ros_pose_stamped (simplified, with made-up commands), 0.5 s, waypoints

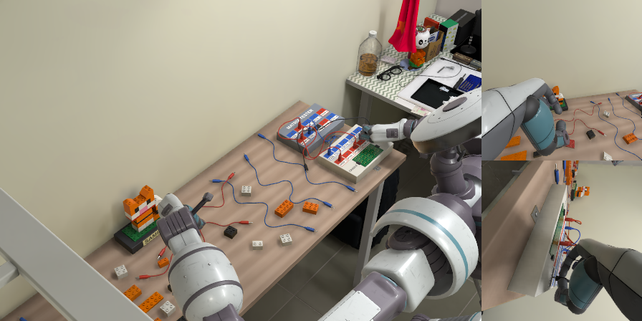R 603 -457 66, 80 -40 -45, 49 87 8, 0, tips 25 44 133, 30 69 136, 9 56 79. L 637 399 277, 1 -58 -82, -100 0 -1, 6, tips 24 -39 133, 26 -78 135, 8 -54 92. Camera -244 1157 1560, 50 -54 -68, -74 -67 -1
right_pose: {position: {x: 0.6029, y: -0.4575, z: 0.0657}, orientation: {x: 0.237, y: 0.818, z: -0.098, w: 0.516}}
right_gripper: {position: 0.0000}
right_thumb: {thumb_x: 0.0254, thumb_y: 0.0444, thumb_z: 0.1335}
right_index: {index_x: 0.0297, index_y: 0.0688, index_z: 0.1364}
right_middle: {middle_x: 0.0089, middle_y: 0.0558, middle_z: 0.0789}
left_pose: {position: {x: 0.6374, y: 0.3994, z: 0.2769}, orientation: {x: 0.673, y: -0.675, z: 0.217, w: 0.212}}
left_gripper: {position: 0.0060}
left_thumb: {thumb_x: 0.0241, thumb_y: -0.0394, thumb_z: 0.1329}
left_index: {index_x: 0.0262, index_y: -0.0777, index_z: 0.1353}
left_middle: {middle_x: 0.0081, middle_y: -0.0540, middle_z: 0.0924}

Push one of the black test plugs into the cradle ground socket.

right_pose: {position: {x: 0.6014, y: -0.4572, z: 0.0595}, orientation: {x: 0.237, y: 0.818, z: -0.099, w: 0.515}}
right_thumb: {thumb_x: 0.0280, thumb_y: 0.0600, thumb_z: 0.1254}
right_index: {index_x: 0.0307, index_y: 0.0528, index_z: 0.1264}
left_pose: {position: {x: 0.6376, y: 0.3993, z: 0.2768}, orientation: {x: 0.673, y: -0.675, z: 0.217, w: 0.212}}
left_gripper: {position: 0.0058}
left_thumb: {thumb_x: 0.0241, thumb_y: -0.0395, thumb_z: 0.1329}
left_index: {index_x: 0.0261, index_y: -0.0774, index_z: 0.1352}
left_middle: {middle_x: 0.0081, middle_y: -0.0541, middle_z: 0.0926}
